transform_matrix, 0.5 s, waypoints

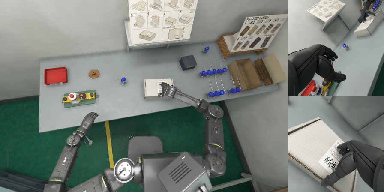R 580 -74 92, -10 0 -100, 99 7 -10, 81, tips 15 -14 102, 19 96 101, 3 86 104, -11 87 102, -23 85 87. L 334 424 193, 35 -15 -93, -86 35 -38, 50, tips 13 -8 105, 17 -71 105, 3 -71 105, -10 -71 102, -23 -73 92. Base. Camera 217 186 1133, 29 -10 -95, -3 -100 9
right matrix: -0.065 0.993 -0.098 0.580 0.998 0.066 0.004 -0.074 0.011 -0.097 -0.995 0.092; gripper: 0.081; thumb: 0.015 -0.014 0.102; index: 0.019 0.096 0.101; middle: 0.003 0.086 0.104; ring: -0.011 0.087 0.102; little: -0.023 0.085 0.087
left matrix: -0.384 -0.856 0.347 0.334 -0.923 0.354 -0.149 0.424 0.004 -0.378 -0.926 0.193; gripper: 0.050; thumb: 0.013 -0.008 0.105; index: 0.017 -0.071 0.105; middle: 0.003 -0.071 0.105; ring: -0.010 -0.071 0.102; little: -0.023 -0.073 0.092
base: 0.000 0.000 0.000

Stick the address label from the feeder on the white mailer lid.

right matrix: -0.065 0.996 -0.069 0.588 0.998 0.065 0.004 -0.075 0.008 -0.068 -0.998 0.104; thumb: 0.013 -0.011 0.103; index: 0.018 0.090 0.104; middle: 0.003 0.099 0.103; ring: -0.010 0.090 0.102; little: -0.023 0.087 0.086
left matrix: -0.384 -0.857 0.344 0.337 -0.924 0.355 -0.146 0.424 0.003 -0.374 -0.927 0.192; middle: 0.004 -0.071 0.105; little: -0.023 -0.073 0.091
